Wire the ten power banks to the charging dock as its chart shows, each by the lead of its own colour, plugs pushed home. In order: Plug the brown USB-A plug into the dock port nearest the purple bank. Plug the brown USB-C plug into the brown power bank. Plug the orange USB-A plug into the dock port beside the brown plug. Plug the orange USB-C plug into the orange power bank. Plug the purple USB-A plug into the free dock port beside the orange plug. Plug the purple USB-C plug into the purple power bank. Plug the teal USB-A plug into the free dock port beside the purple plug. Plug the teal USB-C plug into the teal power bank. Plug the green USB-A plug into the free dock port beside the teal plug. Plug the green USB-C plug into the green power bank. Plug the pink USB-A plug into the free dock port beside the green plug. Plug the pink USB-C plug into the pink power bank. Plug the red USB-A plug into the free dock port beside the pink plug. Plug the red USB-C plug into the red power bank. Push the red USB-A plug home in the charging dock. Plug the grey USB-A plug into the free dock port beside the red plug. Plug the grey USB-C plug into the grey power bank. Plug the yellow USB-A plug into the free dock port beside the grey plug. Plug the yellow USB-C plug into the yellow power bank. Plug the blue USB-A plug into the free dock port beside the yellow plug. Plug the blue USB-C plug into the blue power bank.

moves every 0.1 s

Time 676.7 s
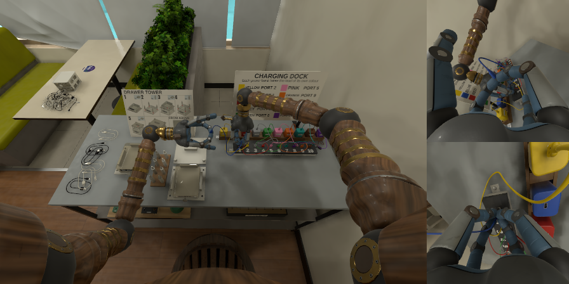C554 R537702395501596471588513545006t500486677i508498677m500511678r483499678e598601338 L497650369600500499499500400000t500508661i615500677m500492662r385500677e412670267 E500554

R501501500
R500501499
hold
R500501498501500499500
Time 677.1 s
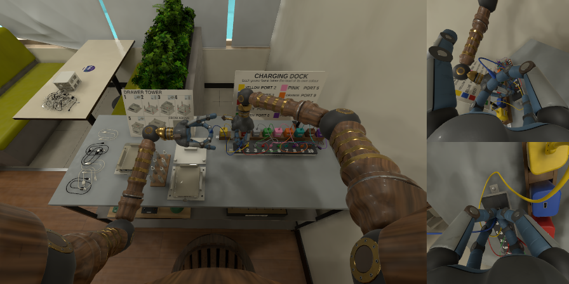C554 R537703396500596471589514544006t500486677i508498677m500511678r483499678e599602338 L497650369600500499499500400000t500508661i615500677m500492662r385500677e412670267 E500554

R499501498502500498500
R499500499502500497500
R499501498501501497500
R498502498502500497500
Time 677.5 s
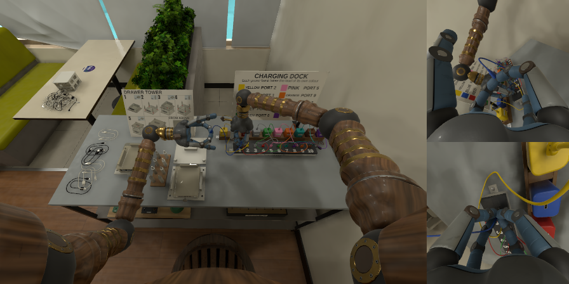C554 R537703396503596472589510544006t500486677i508498677m500511678r483499678e598601338 L497650369600500499499500400000t500508661i615500677m500492662r385500677e412670268 E500554

R498502498 Lm500517486
R499503498500500498500
hold
hold
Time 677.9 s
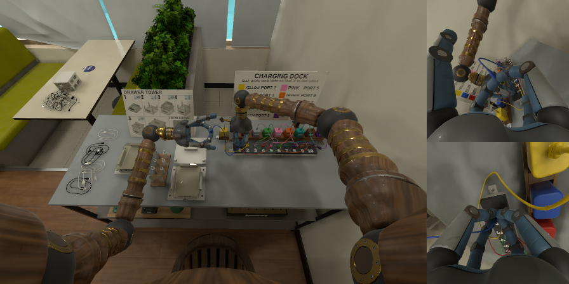C554 R537704396506596473590507544006t500486677i508498677m500511678r483499678e597601339 L497650369600500499499500400000t500508661i615500677m500492662r385500677e412670268 E500554

hold
hold
R500501498t500509495i485502491m500484491r516501491
R500503498t500510494i484502489m500482489r518501489
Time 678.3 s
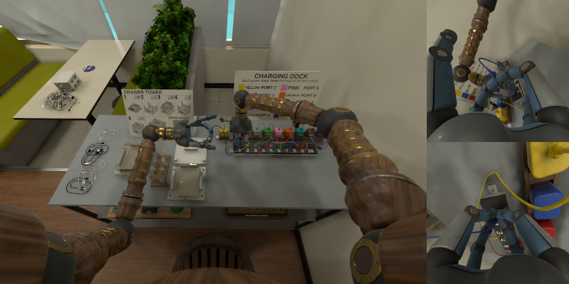C554 R536704396506596473590507544005t500486677i507498677m500511678r483499678e597601339 L497650369600500499499500400000t500508661i615500677m500492662r385500677e412670268 E500554

R500505498
R500508499t500510494
R500509498i484502490
R500510498
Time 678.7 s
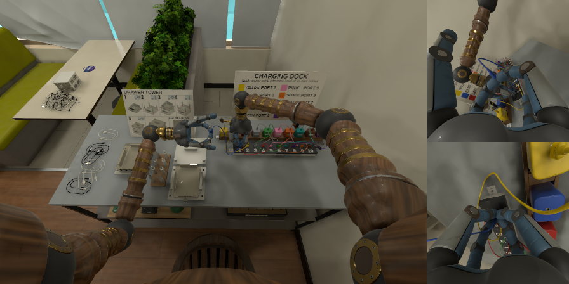C554 R537706396506596473590507544005t500487677i507498677m500511678r484499678e596602339 L497650369600500499499500400000t500508661i615500677m500492662r385500677e412670268 E500554

R500509498
R500508498
R500507498
R501505497e499500500
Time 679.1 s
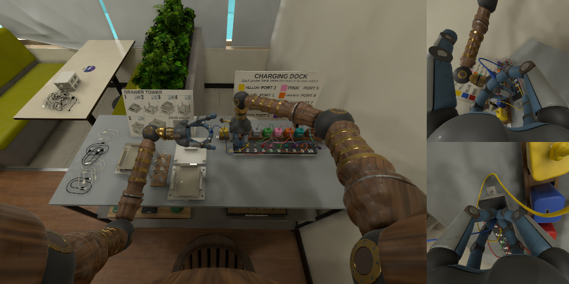C554 R537706396506596473590507544005t500487677i507498677m500511678r483499678e595603340 L497650370600500499499500400000t500508661i615500677m500492662r385500677e412670268 E500554

R501502497
R501498498
R500498498
R500498498
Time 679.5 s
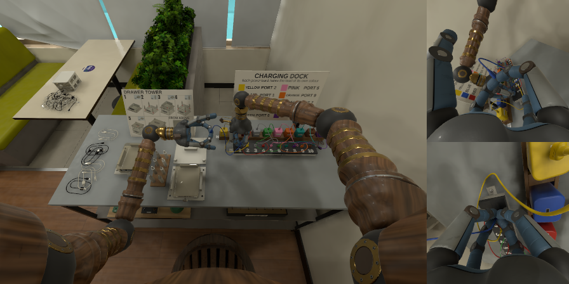C554 R536706395506596473590507544005t500487677i507498677m500511678r484499678e596602339 L497650369600500499499500400000t500508661i615500677m500492662r385500677e412670267 E500554

hold
hold
R500498498
hold
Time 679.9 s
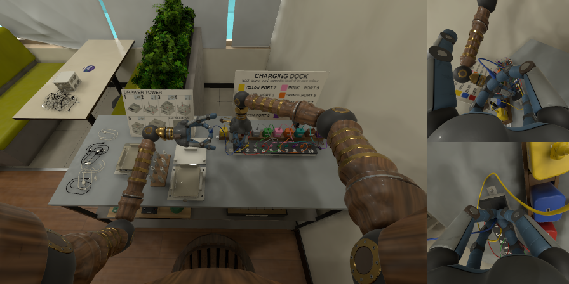C554 R536706395506596473590507544005t500487677i507498677m501511678r484499678e596602339 L497650369600500499499500400000t500508661i615500677m500492662r385500677e412670267 E500554

Rm499483489r518501490
Rt500502497i495502494m499493494r509501494
Rt500487501i515502500m499512499r492501499
Rt500483501i526502502m499523501r480501501 Lm499517485
Rt500478503i525502503m499527503r478501502
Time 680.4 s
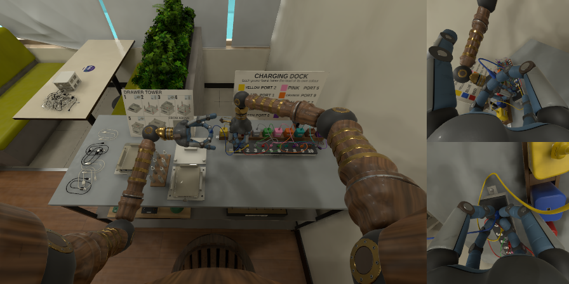C554 R536706395506596473590507544023t500476677i518500676m500519676r478500677e596602339 L497650369600500499499500400000t500508661i615500677m500492662r385500677e412670267 E500554

Ri520500502m500520502
Ri511500501m500509501r493500501
Ri510500501m500502500
R500501500500500500500i509501502
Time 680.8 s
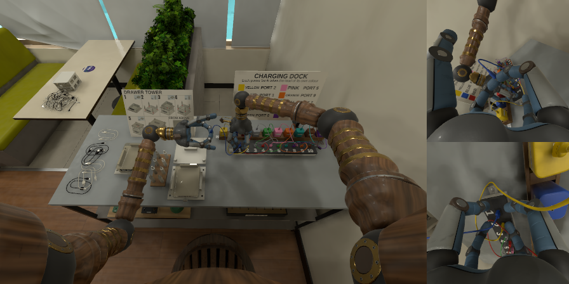C554 R536705395505597474590507544056t500462679i533499678m500538679r462500679e597601339 L497650369600500499499500400000t500508661i615500677m499493662r385500677e412670268 E500554

R500500500i509501502
R500498500i509501502
R500493500i508501502
R500487500i506501501
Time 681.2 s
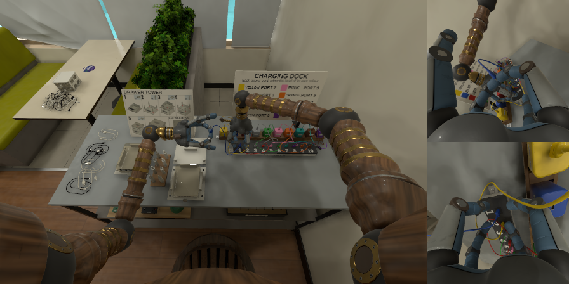C554 R536704395505597475589507544056t500462679i540500679m500538679r462500679e598601339 L497650369600500499499500400000t500508661i615500677m499493662r385500677e412670268 E500554

R500477500
R500468499i499501500e504483504
R501459498i496500499e506478505 L500500499
R502452498i495500499e507477504 L500500502m501517485
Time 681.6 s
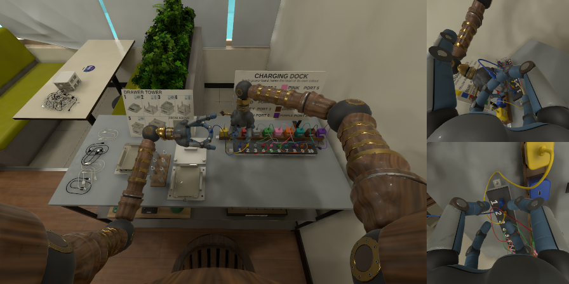C554 R537688395506597475590507544056t500462679i541501679m500538679r462500679e601594339 L497651369600500499499500400000t500508661i615500677m499493662r385500677e412670268 E500554

R503446499e509473503 L500502510
R505442500e509471503 L500504517
R505439500e508471502 L500506521
R505438499e506470502 L499506524
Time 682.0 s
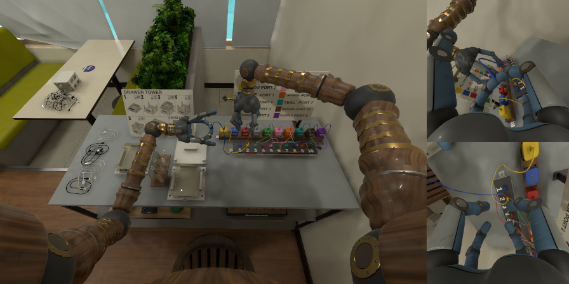C554 R539663395505597475590506544056t500462679i539501679m500538679r462500679e608581339 L497653378600500499499500400000t500508661i615500677m500493662r385500677e407667275 E500554

R505437498e503469503 L499506525
R505437498e504469501 L500506525
R501438497501498500500e502468501 L500505524
R495440494503495501500e503470499 L500504522
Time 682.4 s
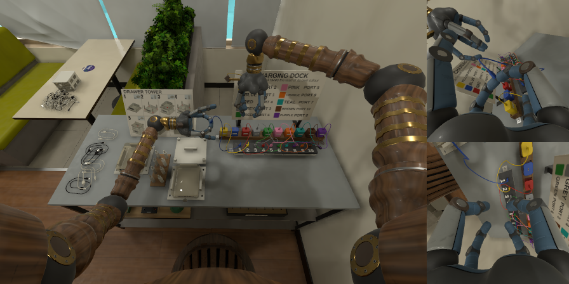C554 R540636395506597477588506546056t500462679i538501679m500538679r462500679e612566339 L497655389600500499499500400000t500508661i615500677m500493662r385500677e403661286 E500554

R483443490507491503500e503471498 L500503517
R473450486510486505500e502476498 L500503510
R462460486512482507500e498484500 L499501504
R454471490512481510500 L499499500500499500500
